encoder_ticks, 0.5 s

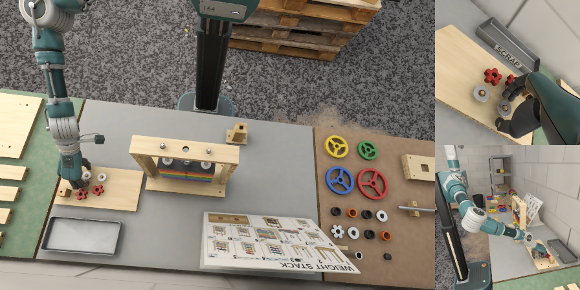R joints 45 63 -77 74 57 -23 29, 559 -409 32, 1 -1 -100, 100 0 1, 40, tips 15 20 124, 24 75 125, 6 75 125, -10 40 66, -21 39 60. Torso joints 759. Base. Camera 719 0 933, -35 7 -93, -8 99 10
2556,2765,1175,2893,2693,1788,2373,40,15,20,124,24,75,125,6,75,125,-10,40,66,-21,39,60,759,0,0,2048

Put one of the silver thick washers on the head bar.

2556,2765,1176,2895,2690,1787,2375,10,16,36,122,23,65,125,6,64,124,-10,40,64,-21,39,57,759,0,0,2048
